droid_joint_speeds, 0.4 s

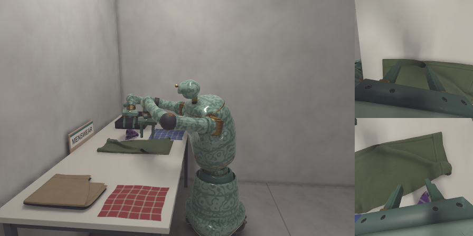R joints 112 63 -76 104 -100 90 -53, 591 -245 898, 22 47 -85, 92 -38 3, 58. L joints 124 16 -82 100 149 -136 12, 517 52 909, 8 15 -99, 84 -54 -1, 62. Torso joints 118. Base. Camera 825 1601 1436, -30 -92 -25, -95 31 0

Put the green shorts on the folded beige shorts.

[0.04, 0.11, 0.03, 0.41, -0.05, 0.12, 0.29, 0.43, 0.00, 0.00, 0.00, 0.00, 0.00, 0.00, 0.00, 0.44, 0.000, 0.000, 0.000, 0.000]
